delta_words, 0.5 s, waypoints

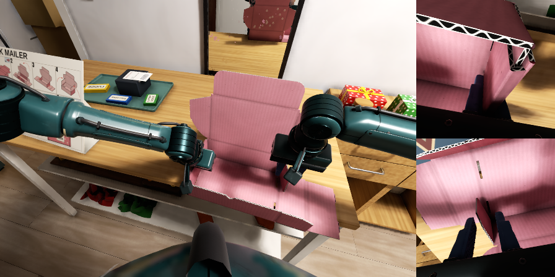R 201 413 292, 5 99 15, -95 0 31, 30. L -26 482 372, 15 89 42, -95 0 32, 9. Base. Head 0 45. Camera 1311, 0 71 71, 100 0 0

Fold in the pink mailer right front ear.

R right 21 down 7 away 1 tipaway 3 tipleft 10 close 23 L down 2 tipaway 0 close 4 B500500500 E501500
